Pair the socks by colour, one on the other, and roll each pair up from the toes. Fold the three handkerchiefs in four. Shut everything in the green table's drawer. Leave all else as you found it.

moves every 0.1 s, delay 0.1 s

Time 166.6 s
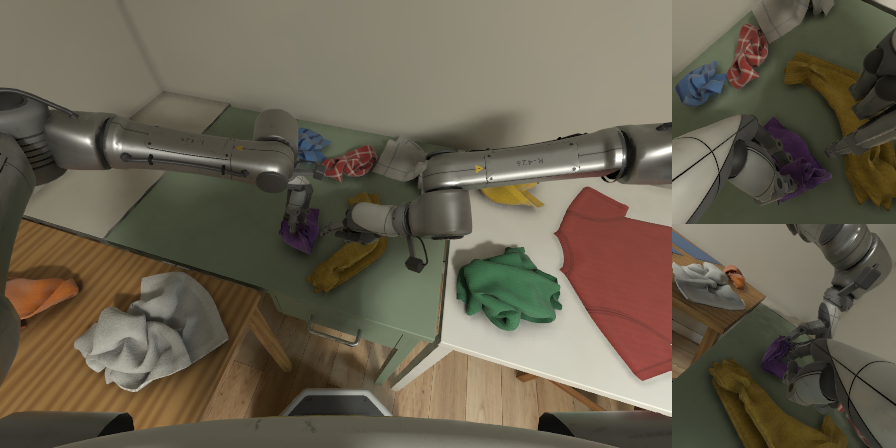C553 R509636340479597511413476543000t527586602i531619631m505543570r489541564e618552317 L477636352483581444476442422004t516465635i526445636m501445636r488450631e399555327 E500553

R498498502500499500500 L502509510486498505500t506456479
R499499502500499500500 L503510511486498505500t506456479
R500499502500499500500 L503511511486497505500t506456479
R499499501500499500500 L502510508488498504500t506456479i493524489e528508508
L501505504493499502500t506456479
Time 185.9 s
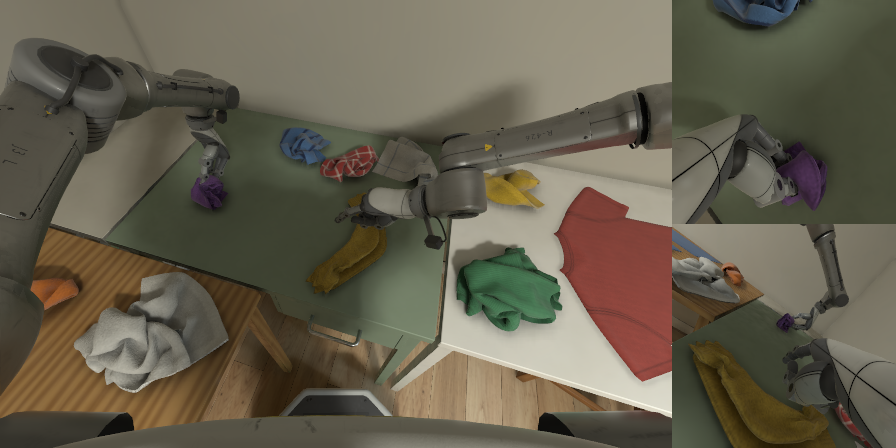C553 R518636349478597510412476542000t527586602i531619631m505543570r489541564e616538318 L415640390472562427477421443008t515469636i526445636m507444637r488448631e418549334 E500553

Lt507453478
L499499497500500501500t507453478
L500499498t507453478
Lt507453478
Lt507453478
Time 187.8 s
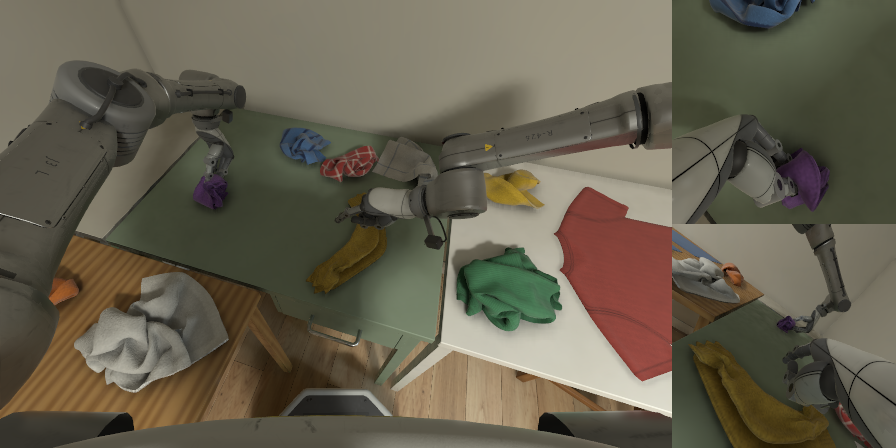C553 R518636349478597510412476542000t527586602i531619631m505543570r489541564e616538318 L416641392471562427478421443008t515469636i526445636m507444637r488448631e423554335 E500553

Lt507453478
Lt507453478
Lt507453478
Lt507453478
Lt507453478
Lt507453478
Lt507453478
Lt506457482i494521490m499513493r500498500
L499498496t502477492i499501499m500498497r500487501
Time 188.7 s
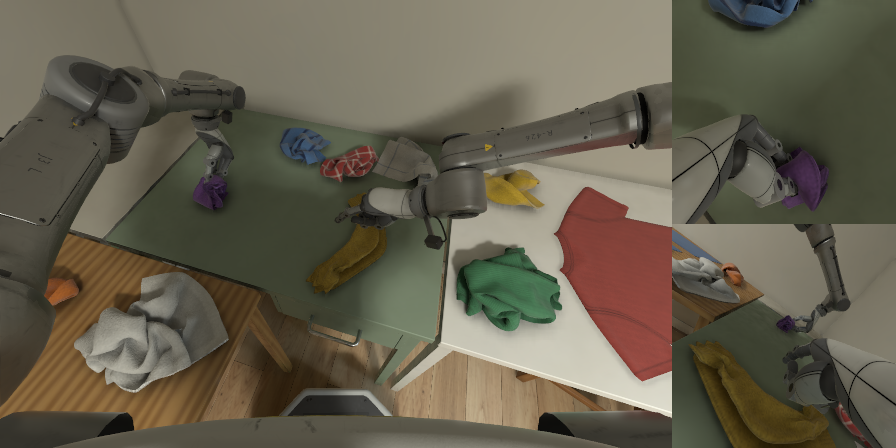C553 R518636349478597510412476542000t527586602i531619631m505543570r489541564e616538319 L416641392471562427478421443008t515469636i526445636m507444637r488448631e422553335 E500553

L499497495t499501498i500484501m500482499r500477501
L499496495t498511499i499477500m499479499r500475500
L500496496t498515499i498479498m499481498r500484499
L500496497t498512499i498486497m499490499
L502496499501500499500t499504500i500496499m500497500
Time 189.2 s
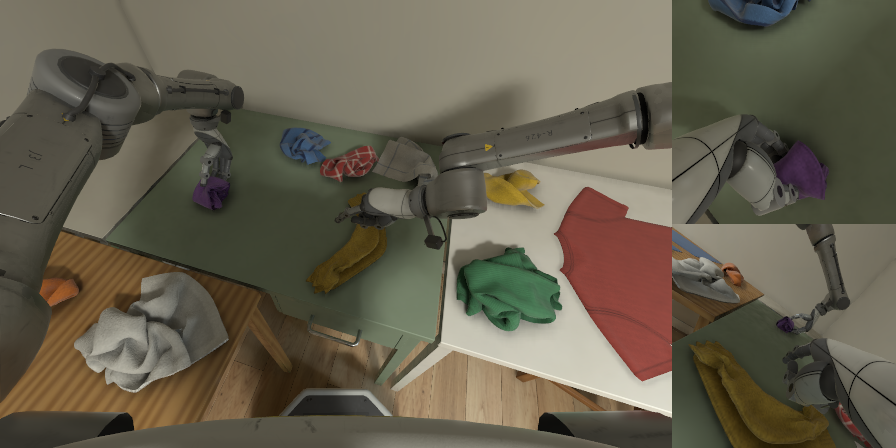C553 R518636349478597510412476542000t527586602i531619631m505543570r489541564e617538319 L416640391471561427478421443043t514479634i525419636m506419635r488420632e420550335 E500553

L503496501504500499500t500500501i500501500m500501500
L506496504506500498500
L508495507506500497500t500498500i500502500m500501500
L509494509506500497500e508497502
L508494508506500498500e505495501
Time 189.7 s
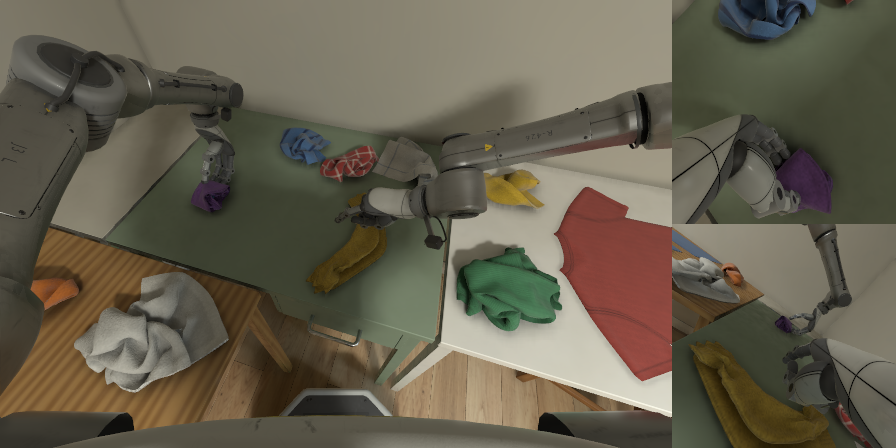C553 R518636349478597510412476542000t527586602i531619631m505543570r489541564e617538319 L419639394473568432475426437044t514480634i525419635m506419635r488419631e418546335 E500553

L507492505508500497500
L503489502511500496500
L501485500513500495500
L500481499514500494500
L500477498514500494500
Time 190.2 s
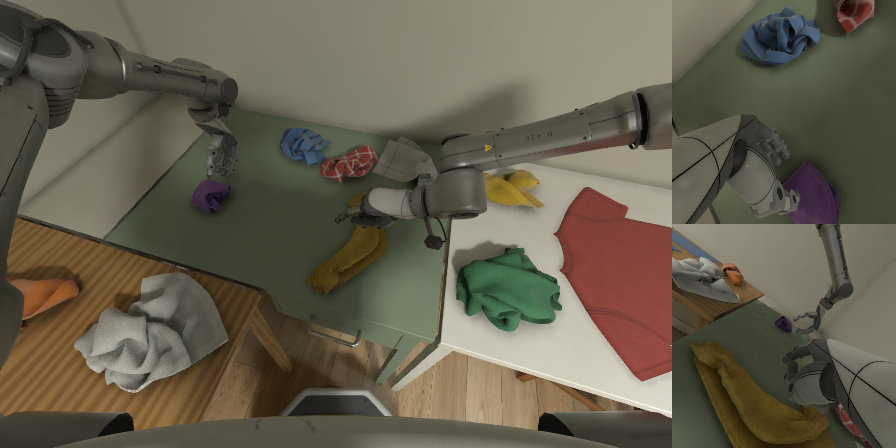C553 R518636349478597510412476542000t527586602i531619631m505543570r489541564e617538318 L421634397478581445470441425044t514479634i525419635m506419635r488419631e408531331 E500553

L500475497514500494500e479468485
L501479497511499495500
L500489498
L500497499
L500500499500500500500
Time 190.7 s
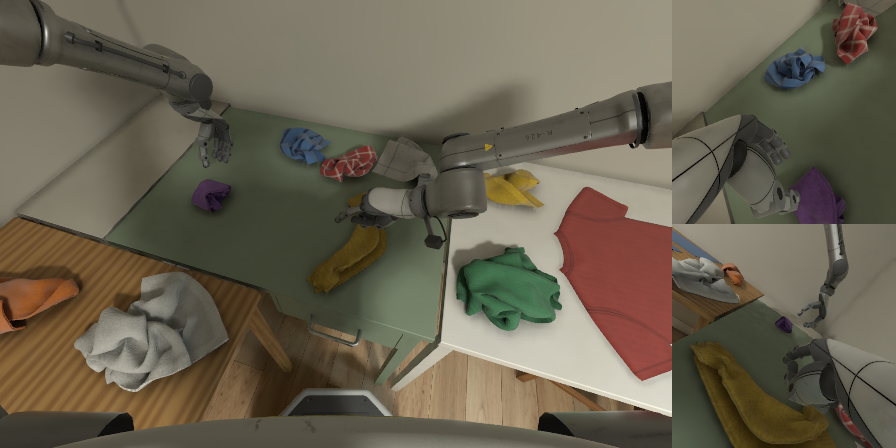C553 R518636349478597510412476542000t527586602i531619631m505543570r489541564e616538319 L422625398484591461467458416044t514479634i525419635m506419635r488419631e401520326 E500553

hold
hold
R501499495 L510495484503502499500e490494493
R503499492 L520492469506503498500e479485484
R504499489 L525491462507504497500e475485480
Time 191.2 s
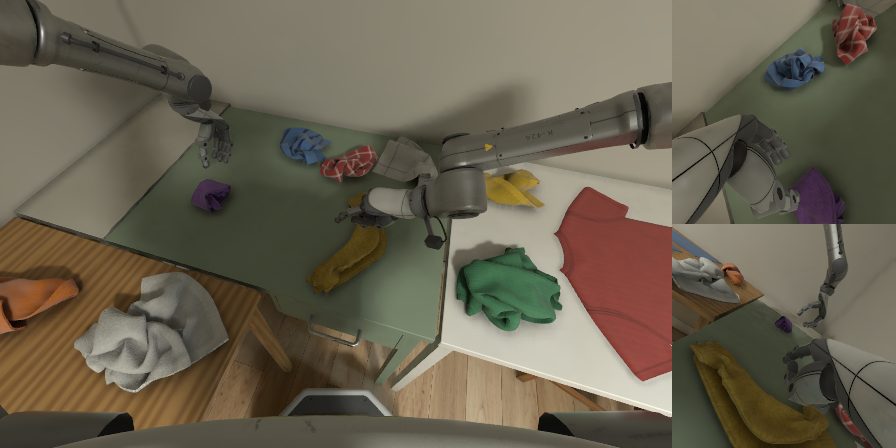C553 R519636348478597510412476542000t527586602i531619631m505543570r489541564e618539317 L424625393484592463465460415044t514479634i525419635m506419635r488419631e396516321 E500553

R504500487501501500500 L525493462507504496500e473495481
R504501487 L526495463507504495500e470506481
R504500487 L525497464507503496500e471509481
R504500486500501500500 L524498464507503496500e476511484
R505500485 L525498464506504496500
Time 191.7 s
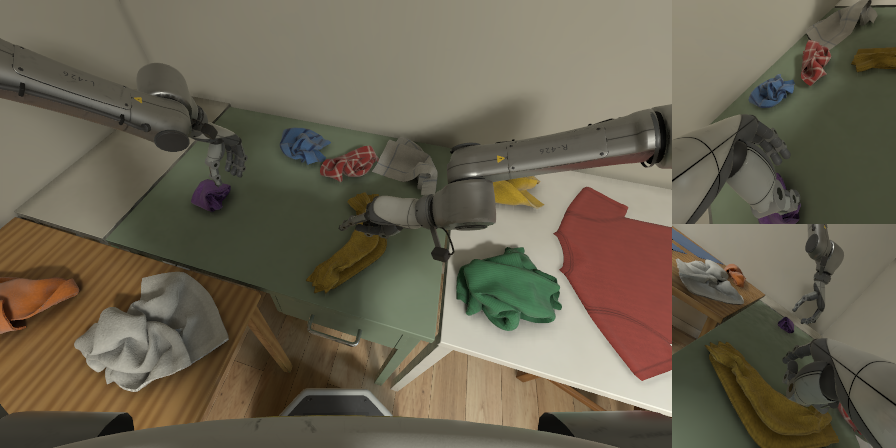C553 R521636342479597511413476542000t527586602i531619631m505543570r489541564e624544313 L438622376488597478458475413044t514479634i525419635m506419635r488419631e381516311 E500553

R506500484 L526498465506504496500
R506500483500501500500 L526499466507504496500
R505500483 L526501466506503496500
R505500483 L527502465504503496500
R506500483500501500500 L529504463503503497500
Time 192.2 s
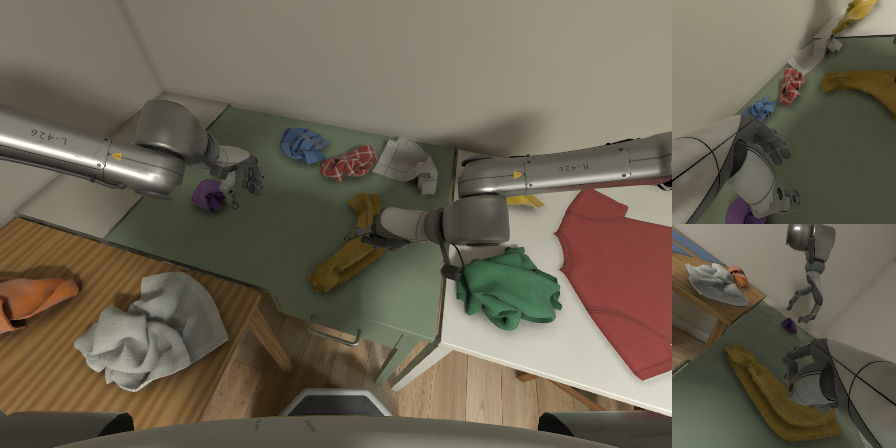C553 R524636334479597511413476544000t527586602i531619631m505543570r489541564e630549307 L452621358493599490451488414044t514479634i525419635m506419635r488419631e373526306 E500553

R506500483 L532506462503503497500e502520508
R506500483499501500500 L533507462504503497500e509519513
R506500484 L533508461504503497500
R505500484500501500500 L533510462503503497500
R505500485 L531511464503503497500e515533517
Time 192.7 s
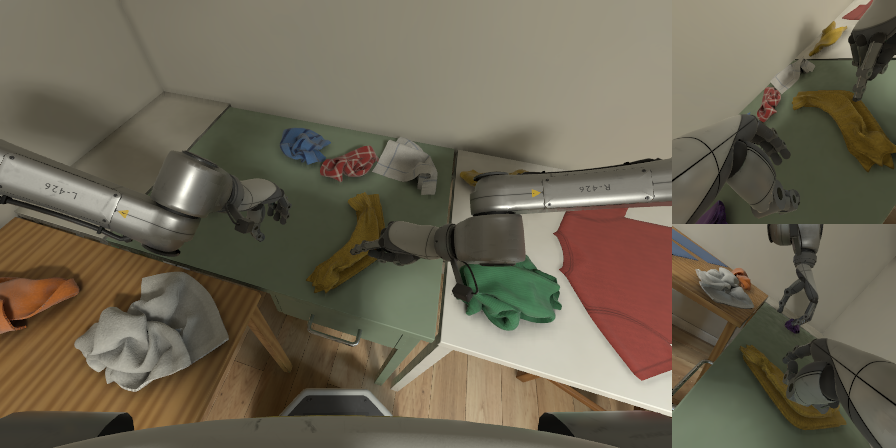C553 R527636326479597511414476545000t527586602i531619631m505543570r489541564e635552300 L469625339498600498446497416044t514479634i525419635m506419635r488419631e376539312 E500553

R505500485500501500500 L530512466504502497500e528517525
R504500486 L528512468504502497500e542493534
R504500487500501500500 L524512473503503498500e546491531
R505499489 L519512478503503498500e533504522
R503500489e506507490 L514513483503503497500e520517512
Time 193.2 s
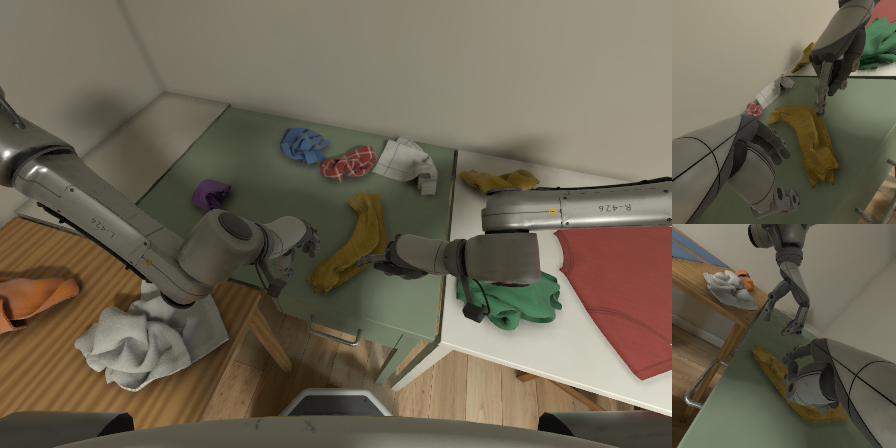C553 R529637319479597512415476547000t527586602i531619631m505543570r489541564e639555294 L484632323503600505442505419044t514479634i525419635m506419635r488419631e394543326 E500553

R501500491 L509513488503503497500
R500499494 L504513493
L502514496501501500500
L501515499
L501516499e504514500
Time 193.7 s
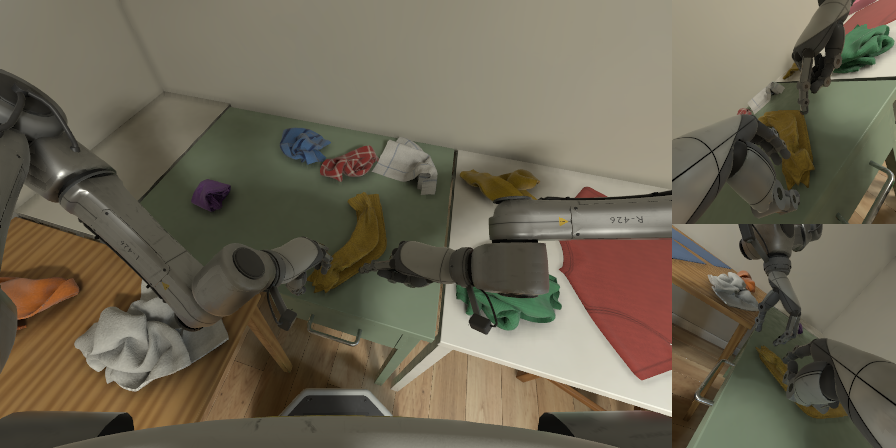C553 R531636316479597512415476547000t527586602i531619631m505543570r489541564e641556292 L488639319506599508439510421044t514479634i525419635m506419635r488419631e398553328 E500553

L501516498e502513500
L500515499e503511500
L499510499
hold
hold
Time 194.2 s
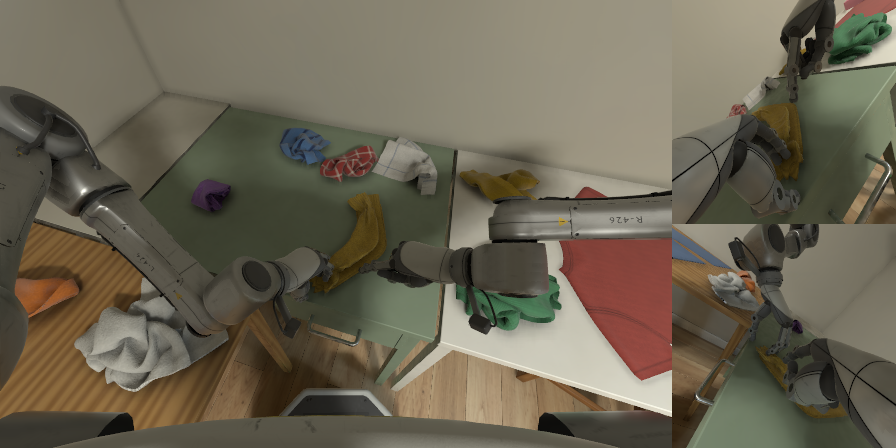C553 R530637316479597512415476547000t527586602i531619631m505543570r489541564e641556292 L488646319506599508439510421043t514479634i525419635m506419635r488419631e399558327 E500553

hold
hold
L500500500
L499500501
L499500501
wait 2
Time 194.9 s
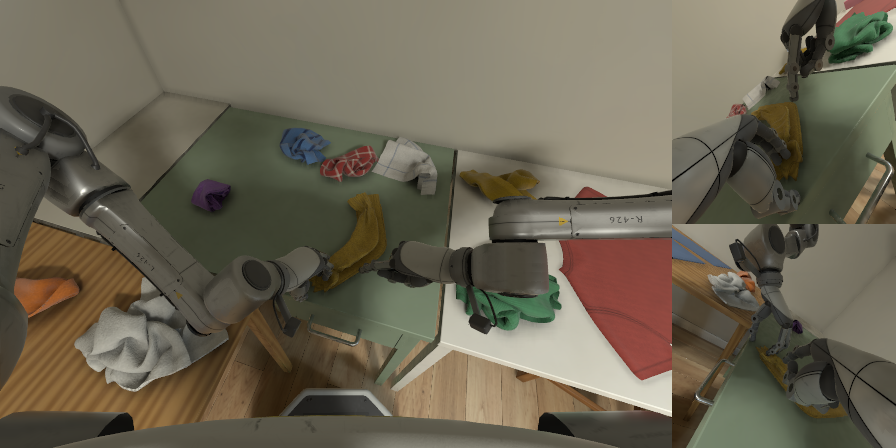C553 R530637317479597512415476547000t527586602i531619631m505543570r489541564e641556292 L488646319506600508439510421044t514479634i525419635m506419635r488419631e399558328 E500553

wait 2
L499500498500500500500
L498501497499500501500
L498501495498500501500
L498501494
L497501492502499498500
L496502490506499495500e486525488
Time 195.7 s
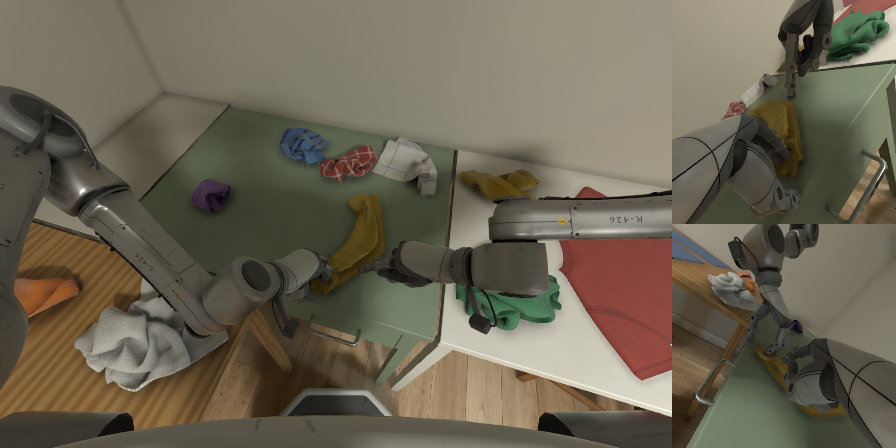C553 R530637316479597512415476547000t527586602i531619631m505543570r489541564e640556292 L487647317505600507440509421043t514479634i525419635m506419635r488419631e398559327 E500553

L495503487508499494500t500501500e478537480
L494503487509499494500e476539476
L494503487509499494500e477538473
R500500499 L495504488509499493500
L496504490509500493500
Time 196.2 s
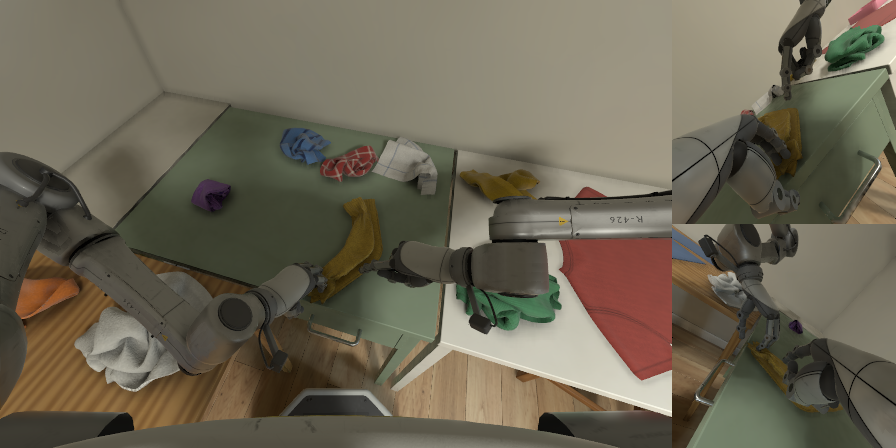C553 R531637317479597512415476547000t527586602i531619631m505543570r489541564e641556292 L486648311516596522443528423044t514479634i525419635m506419635r488419631e388578315 E500553

L496503491509500493500e486523477
L496504491509499493500e484526473
L496504491509499493500e488523476
L497504492509499493500
L497504492509500494500
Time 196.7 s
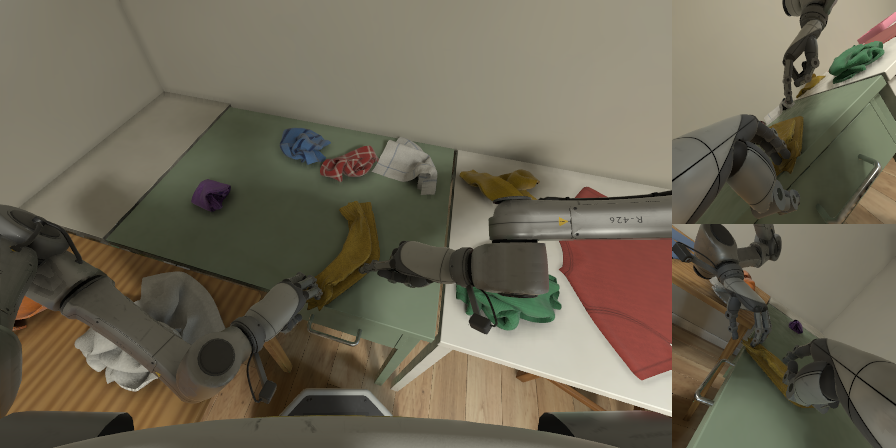C553 R531637317479597512415476547000t527586602i531619631m505543570r489541564e641556292 L484650308527589538449547428044t514479634i525419635m506419635r488419631e382590304 E500553

L498504492509500494500
L498503494509499494500
L499502496506500496500m500501500
L499501498502500498500
hold
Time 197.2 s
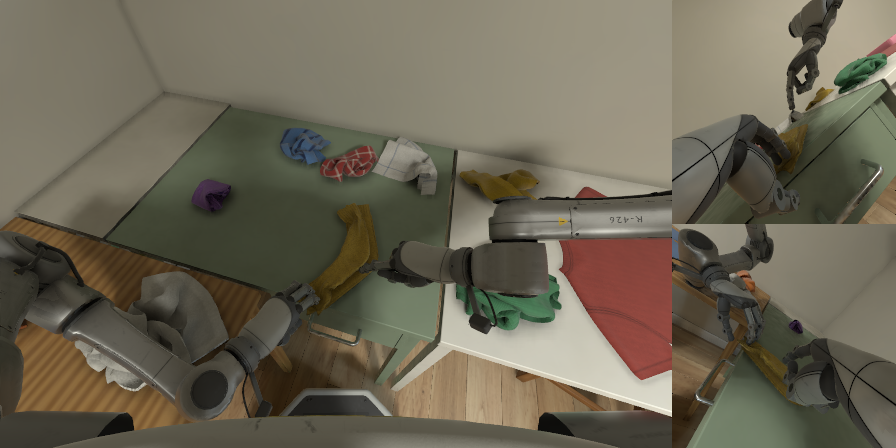C553 R531637317479597512415476547000t527586602i531619631m505543570r489541564e641556292 L484651306534581548453559434044t514479634i525419635m506419635r488419631e381595299 E500553

hold
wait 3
L500499500502500499500t501496500i500503500m500504500r500504500
L501500501505500497500t501495500i500504500m500505500r500505500
L501500501506500496500i500504500m500505500r500505500
L500500500506500496500t501496500i500504500m500505500r500505500
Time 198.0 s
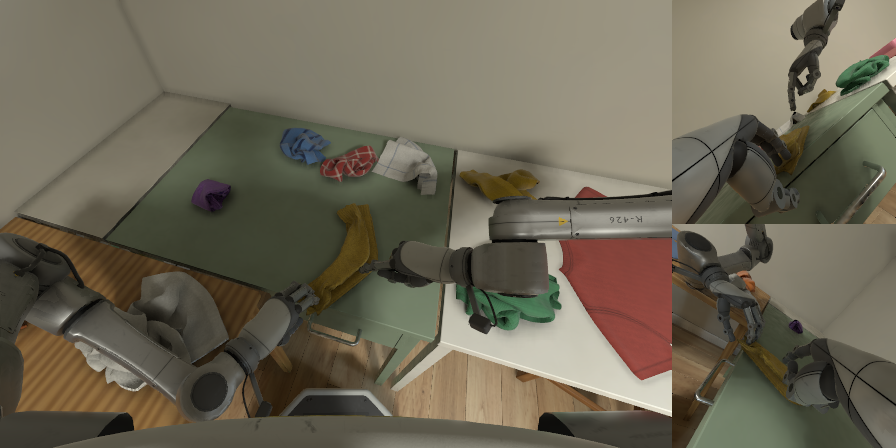C553 R531637317479597512415476547000t527586602i531619631m505543570r489541564e641556292 L484651307536578552455563437037t514476634i525422635m506423635r488423631e381596298 E500553

L500500500504500497500i500504500m500505500r500505500
R499500500 L499500500500500500500t501497500i500504500m500505500r500505500
R499499500 Lt501497500i500504500m500505500r500505500
Lt501496500i500504500m500506500r500505500
Li500504500m500506499r500505500
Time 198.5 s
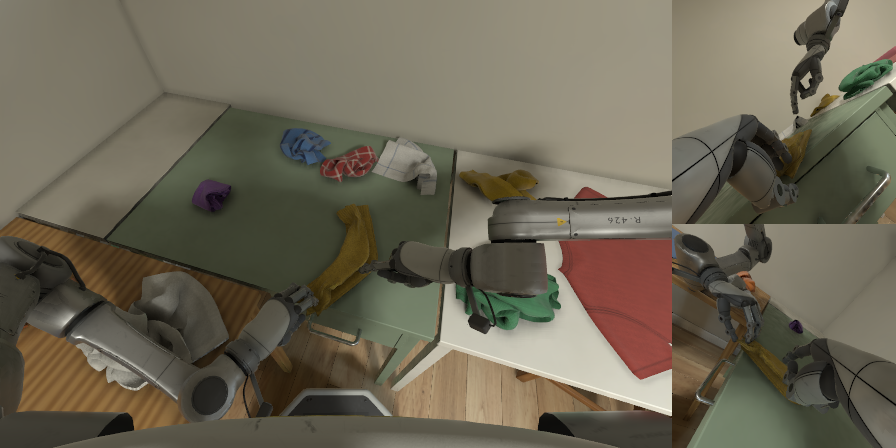C553 R531637317479597512415476547000t527586602i531619631m505543570r489541564e640557293 L484650307537576553456565438026t515471634i525429635m506429636r488431631e381596298 E500553

Lt501496500i500504500m500507499r500505500
L500500500i500504500m500502499r500505500
Lt501496500i500505500r500505500
Lt501496500i500505500r500505500
Li500506500r500506500
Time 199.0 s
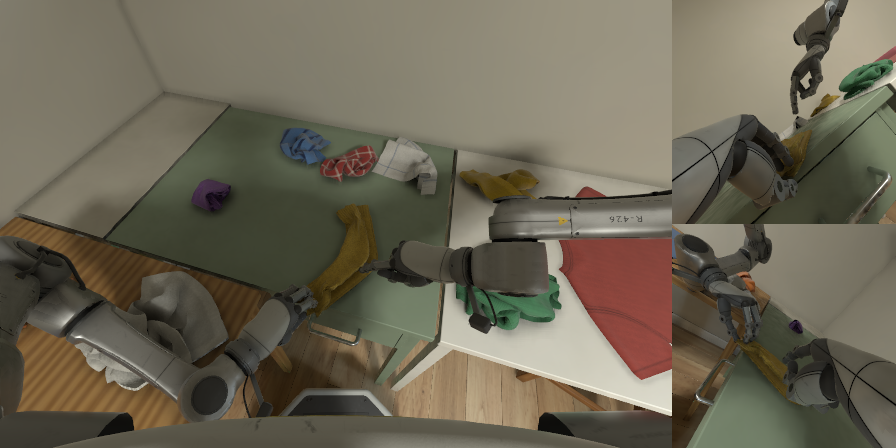C553 R531637317479597512415476547000t527586602i531619631m505543570r489541564e641556292 L484650307537576553456565438017t516465634i525434636m507431636r488439632e381596298 E500553

Lt501497501i500506500r500506500
Lt500497500i500507499r500507499
Lt501496500i500507499r500503499
L499502499t501495500i500506500
Li500505500
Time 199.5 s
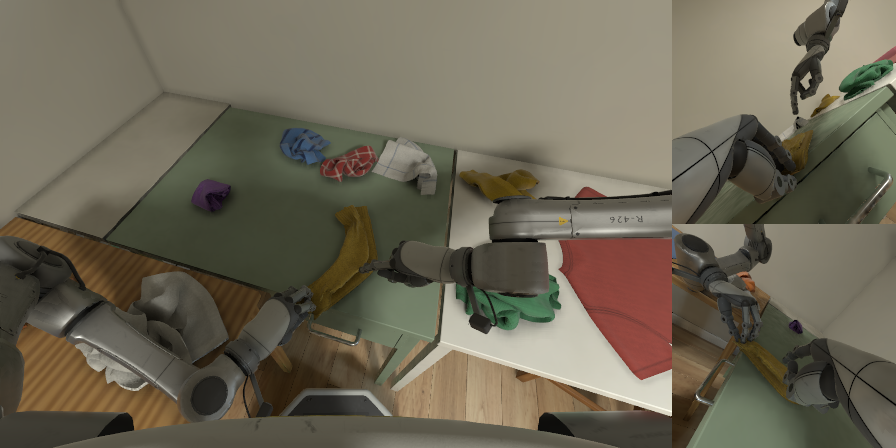C553 R531637317479597512415476547000t527586602i531619631m505543570r489541564e641556292 L484650307537576553456565438007t517460634i525443636m507431635r488441633e381596298 E500553

Lt501495500i499506499
Lt501494500
Lt501493500
Lt501492499i499503499
Lt502486495i498510497m500504499r501505498
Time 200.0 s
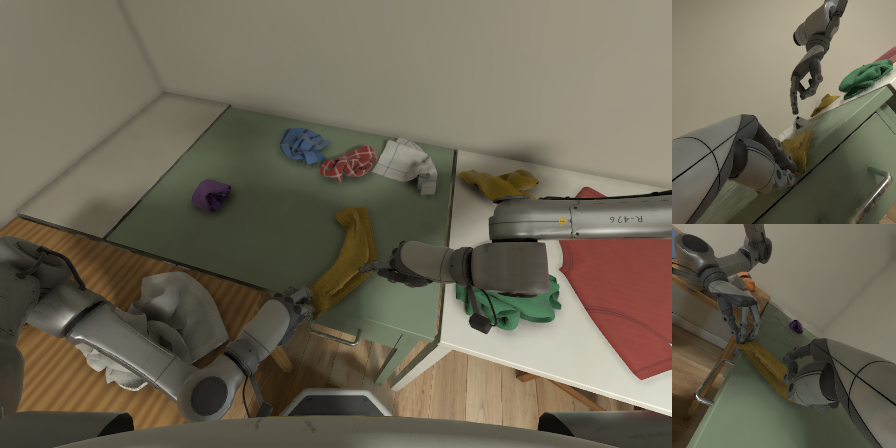C553 R531637317479597512415476547000t527586602i531619631m505543570r489541564e641556292 L484650307537576553456565438003t517457636i526444636m507431635r488440633e381596298 E500553

Lt503471487i495519492m500509497r501507497
Lt506459477i492526487m499513495r501509496
Lt506458477
Lt506459478
Lt505461478
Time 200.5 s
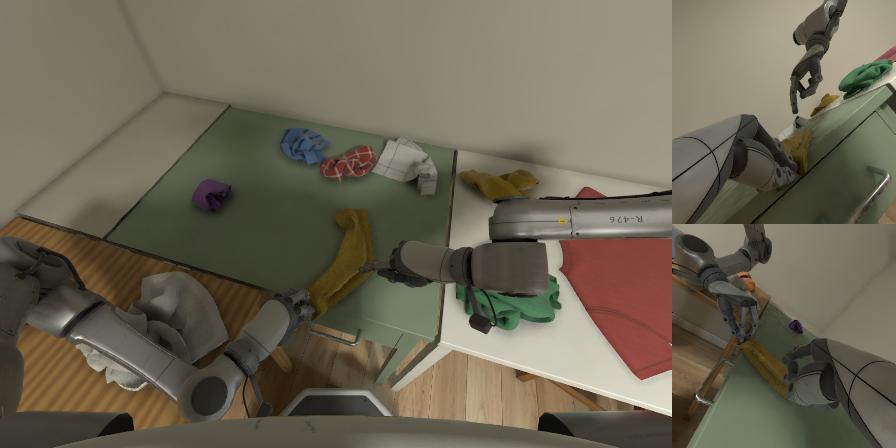C553 R531637317479597512415476547000t527586602i531619631m505543570r489541564e641556292 L484650307537576553456565438000t518453635i527443637m506442632r489449629e381596298 E500553

Lt505461478i491526487
Lt505462478
L500498500499500500500t505462478
L500494500496500502500t505462478
L501491501493500504500t505462478
L501490501492500505500t505462478
L502491501492501506500t505462478
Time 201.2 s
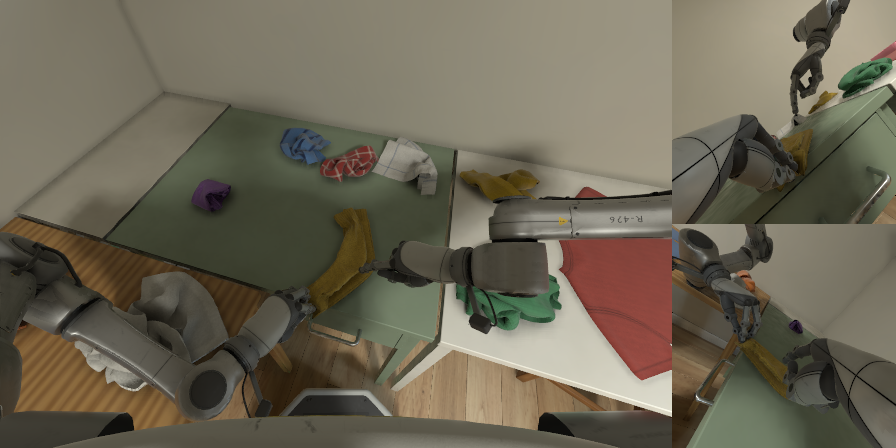C553 R531637317479597512415476547000t527586602i531619631m505543570r489541564e641556292 L484648307534581547453558433000t518452634i527443637m506442632r489449629e380593300 E500553

L502491503491501507500t505462478
L502491504490500507500t505462478e505483516
L503491504490500508500t505462478
L504492504490501508500t505462478
L505492505489501508500t505462479
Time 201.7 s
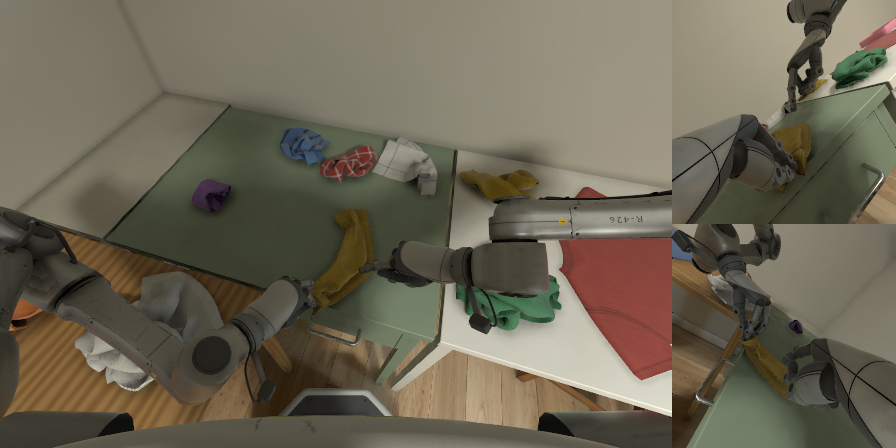C553 R531637317479597512415476547000t527586602i531619631m505543570r489541564e641556292 L485644308523592531446539425000t518452634i527443637m506442632r489449629e382585307 E500553

L504493504490501507500t505462479
Lt505462479
L500498500t505462479
Lt505462479
Lt505462479
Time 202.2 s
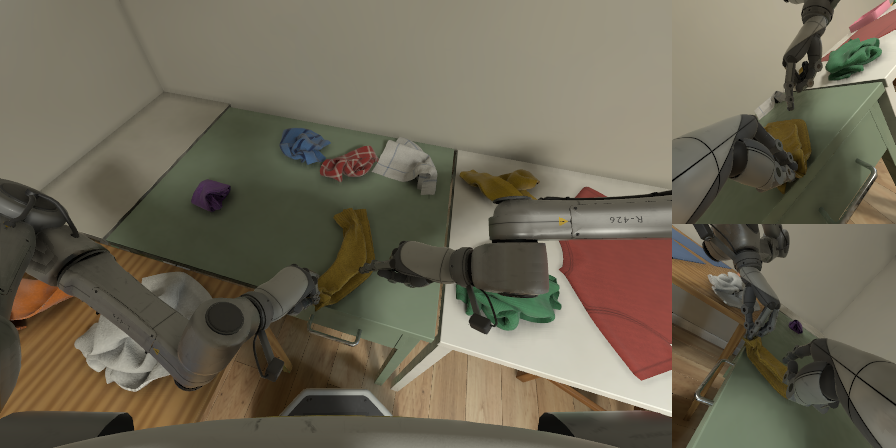C553 R531637317479597512415476547000t527586602i531619631m505543570r489541564e641556292 L486642309516597521443526422000t518452634i527443637m506442632r489449629e384580311 E500553

L500500499t505462479
L501499500499500501500t505462479
L503497503494500504500t505462479e511480518
L506494504490501507500t505462479e530453539
L506494505489502508500t505463479e551424552
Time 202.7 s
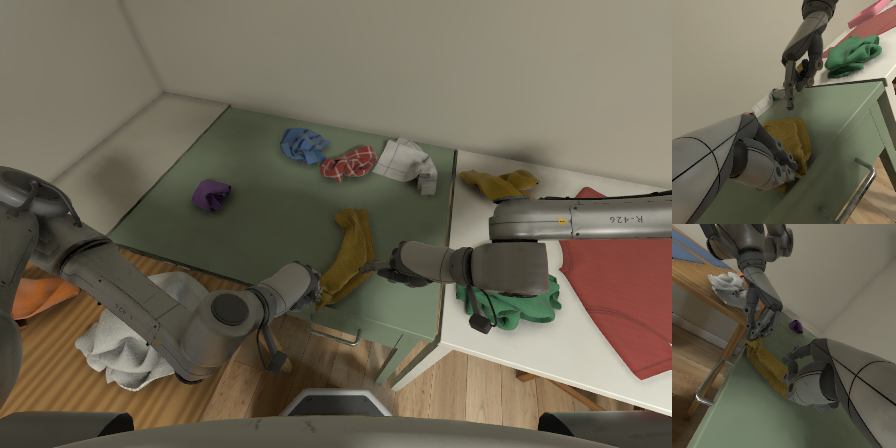C553 R531637317479597512415476547000t527586602i531619631m505543570r489541564e641556292 L488642310511598513441517421000t518452634i528443637m506442632r489449629e391572319 E500553

L505495507490501509500t505463479e555421545
L503495508490500510500t505463479e539438526
Re500499501 L503495507489501510500t505463479e527452513
L504496506488501509500t505463479e523458509
L505497507488501509500t505463479
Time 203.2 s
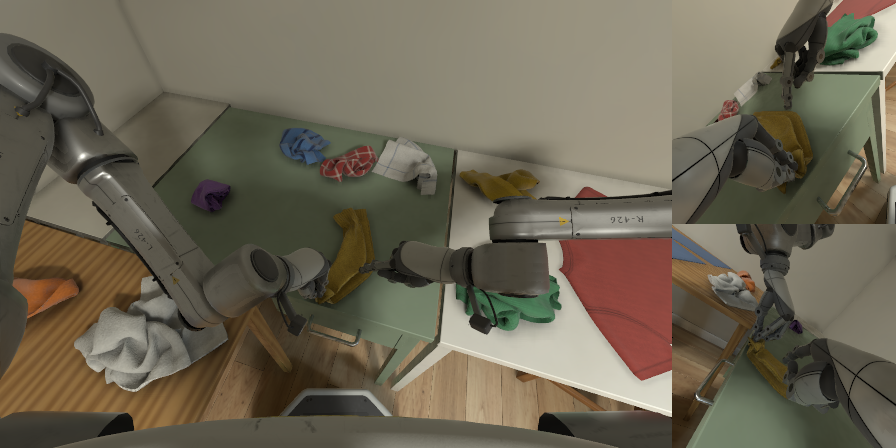C553 R531636316479597512415476547000t527586602i531619631m505543570r489541564e641556292 L489640313495600493439491421000t518451634i528443637m506442632r489449629e410541333 E500553

L506498508489501509500t505463479
L507499508489501509500t505463479
L507499508488501509500t505463479
L506500508489500510500t505463479
L506501508489500510500t505463479
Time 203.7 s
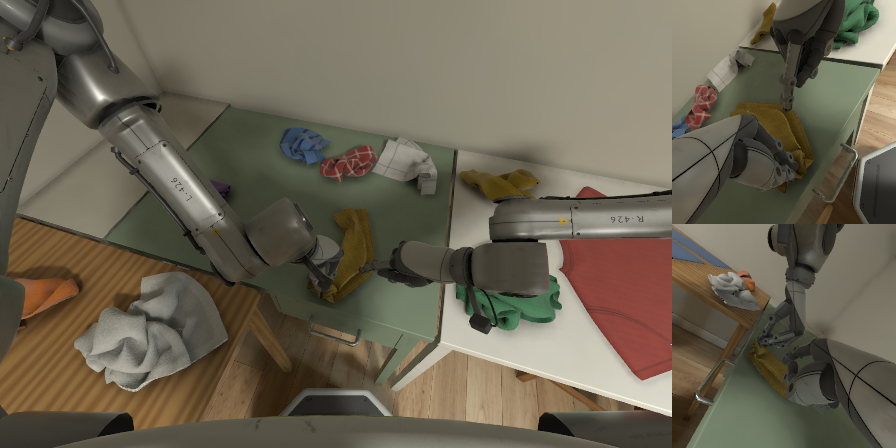C553 R531636316479597512415476547000t527586602i531619631m505543570r489541564e641556292 L492640317478594472441465427000t518451634i528442637m506442632r489449629e426524335 E500553

L506501508489501509500t505463479
L505501508489501509500t505463479e539479497
L505501507489500509500t505463479e536486497
L505501506490500508500t505463479e530493498
L504502506492500507500t505463479e528497498
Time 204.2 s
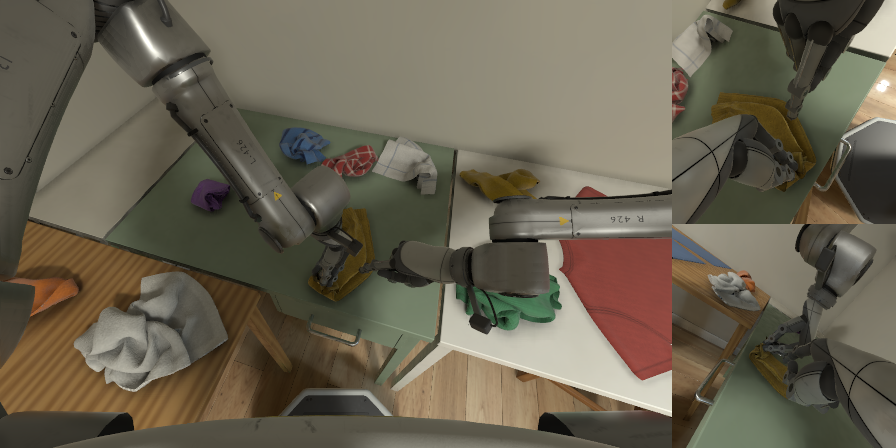C553 R530636316479597512415476547000t527586602i531619631m505543570r489541564e640556292 L495640321463581454448442437000t518451634i528442637m506442632r489449629e445514334 E500553

L504504505493500507500t505463479e528499498
L504504504493500507500t505463479e524506500
L504505504492500507500t505463479e516512502
L503505504492500506500t505463479
L501504502495500504500t505463479
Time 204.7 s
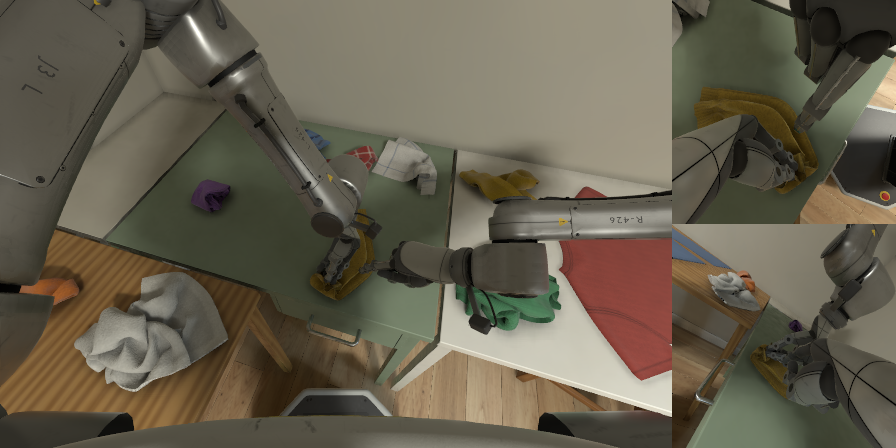C553 R530637316479597512415476547000t527586602i531619631m505543570r489541564e640556292 L497642323454569443456427447000t518451634i528442637m506442632r489449629e455517334 E500553

Lt505463479
Lt505463479
Lt505463479
Lt505463479
Lt505463479
Lt505463479
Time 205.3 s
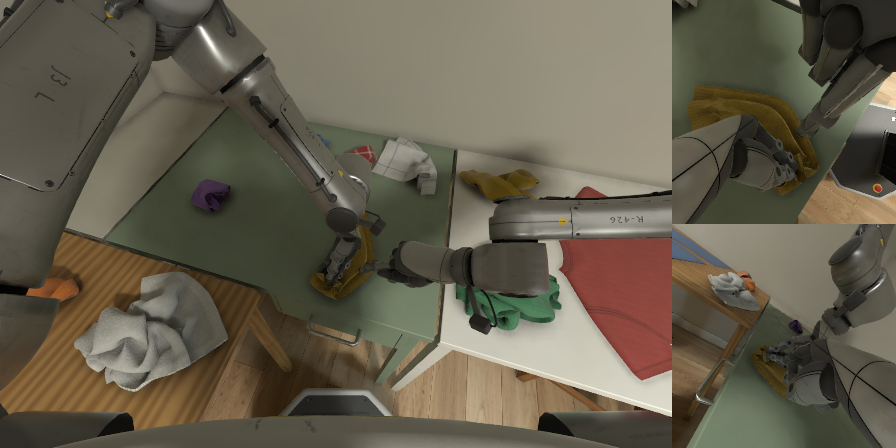C553 R530636316479597512415476547000t527586602i531619631m505543570r489541564e640556292 L497643323453567442457426448000t518451634i528442637m506442632r489449629e455519334 E500553

Lt505463479
Lt505463479
R499499499 Lt505463479
L498500499t505463479
Lt505463479
Lt505463479
Lt505463479
Lt505463479
R494501496 L500499500t505463479
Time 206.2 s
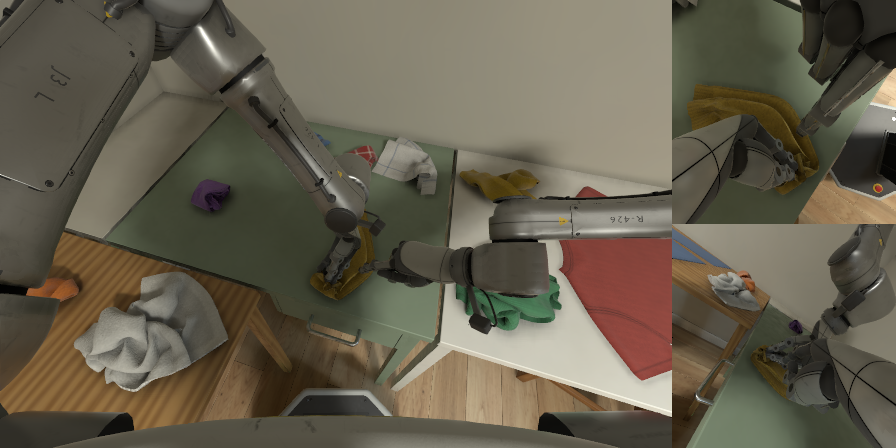C553 R530636316479597512415476547000t527586602i531619631m505543570r489541564e640556292 L497643323453567442457426448000t518451634i528442637m506442632r489449629e455519334 E500553

R489504494e496517502 L501500501t505463479
R486506493e495526500 L502501502t505463479
R486506493 L503501503t505463479
R486506493 L503500504t505463479
R487506495 L503500504t505463479
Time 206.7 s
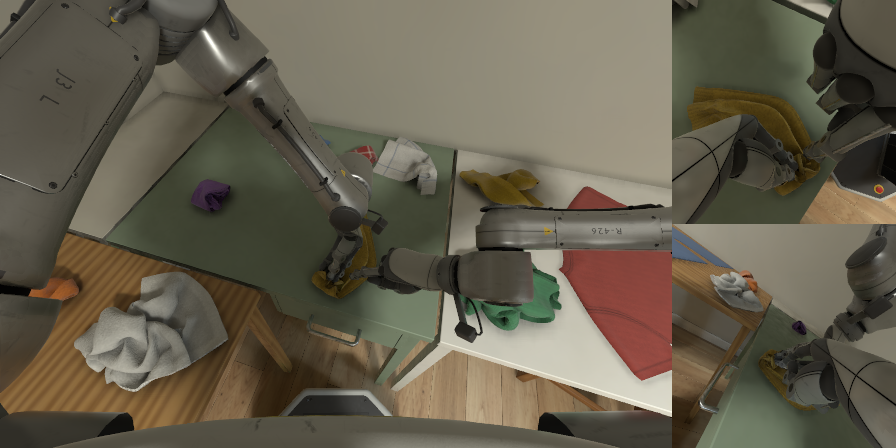C553 R524640313479597512415476547000t527586602i531619631m505543570r489541564e638567293 L498643325453567442458426448000t518451634i528442637m506442632r489449629e456520335 E500553

R487505496 L503501504t505463479
R488505496 L503501504t505463479
R489506497 L502500503t505463479
R489506498 L501500502t505463479
R492504499 Lt505463479
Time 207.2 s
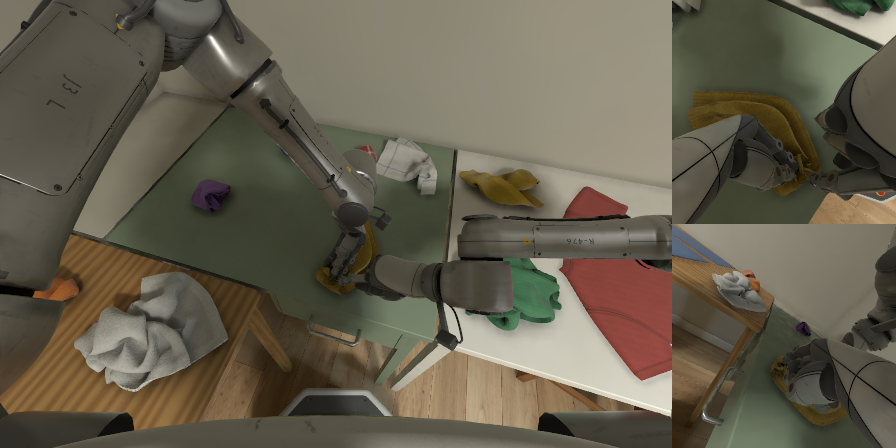C553 R518643312479597512415476547000t527586602i531619631m505543570r489541564e633575295 L500644327453567442457426448000t518451634i528442637m506442632r489449629e456522335 E500553

L500500500t505463479
Lt505463479
Lt505463479
Lt505463479
R499502500 Lt505463479
R500505501 Lt505463479
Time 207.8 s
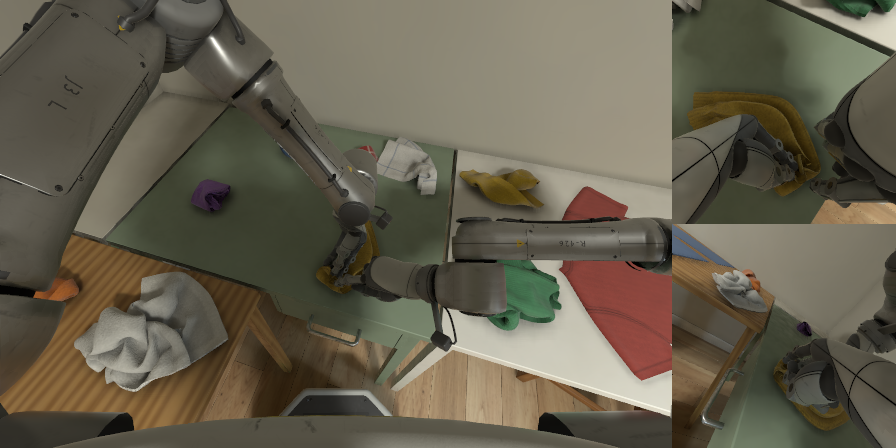C553 R518644313479597512415476547000t527586602i531619631m505543570r489541564e633576296 L500644328453567442457426448000t518451634i528442637m506442632r489449629e456522335 E500553

R500507501 Lt505463479
R500507501 Lt505463479
R499507501 Lt505463479
R499507501 Lt505463479
R499507501 Lt505463479
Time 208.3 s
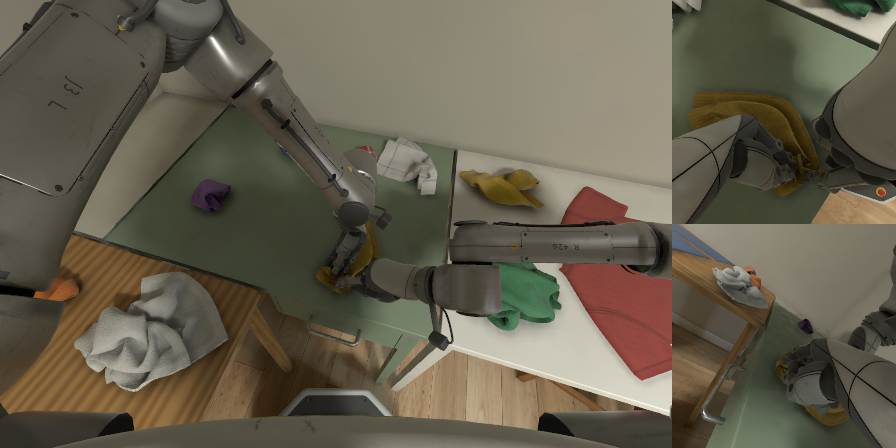C553 R518648314479597512415476547000t527586602i531619631m505543570r489541564e632578295 L500644327453567442457426448000t518451634i528442637m506442632r489449629e456522335 E500553

R500507501 Lt505463479
R500505501 Lt505463479
Lt505463479
Lt505463479
Ri500499499 Lt505463479
Lt505464479
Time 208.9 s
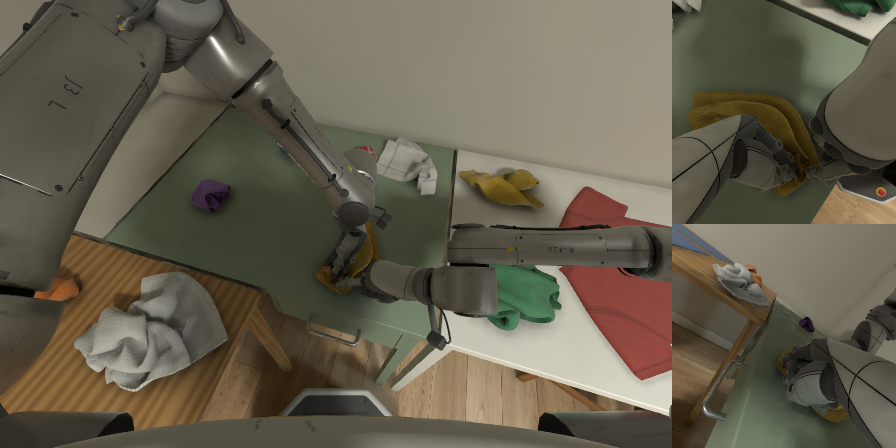C553 R518650314479597512415476547000t527586602i531619631m505543570r489541564e632579295 L500644328453567442457426448000t518451634i528442637m506442632r489449629e456522335 E500553

Lt503473485i493521491m501500500r499496501
Ri501500500 L499499498t499497496i496502498m501491502r499490501
L498498498t496519500i500486499m501484503r500479502
Ri500500501 L498497498t496523500i500484499m500484503r500483501
L499497499t496523501i500482498m500485503r500489501
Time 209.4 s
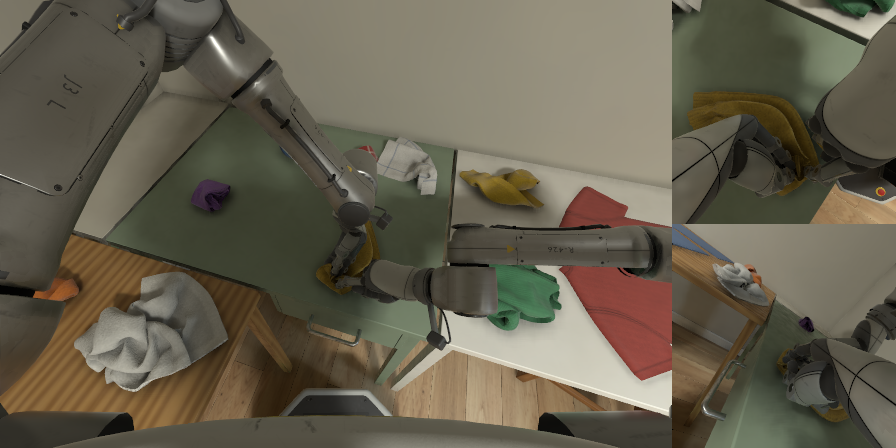C553 R518650314479597512415476547000t527586602i532619630m505543570r489541564e632579295 L500643327453567442457426448009t517460633i525435636m506434633r489433631e456521335 E500553

L500497500t498510500i499486498m500486503r500493500
L500497502t500502500i500489499m500487503
L501497503m500489503
L503496504i500495501m500490502
L504494505i500497502
